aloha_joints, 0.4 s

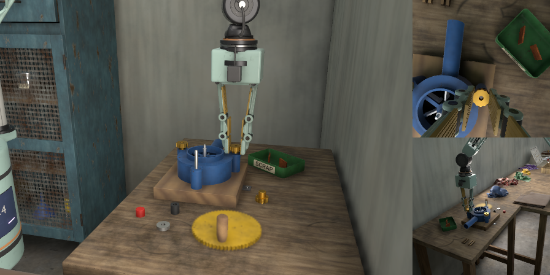R joints -14 34 106 0 40 -76, 743 172 106, 0 0 -100, 100 -1 0, 28. Torso joints 30. Base. Camera 877 -734 407, -22 93 -30, 97 23 1
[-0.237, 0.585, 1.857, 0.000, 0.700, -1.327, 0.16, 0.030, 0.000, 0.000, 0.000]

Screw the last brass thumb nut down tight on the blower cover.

[-0.237, 0.585, 1.857, 0.000, 0.700, -0.658, 0.00, 0.030, 0.000, 0.000, 0.000]
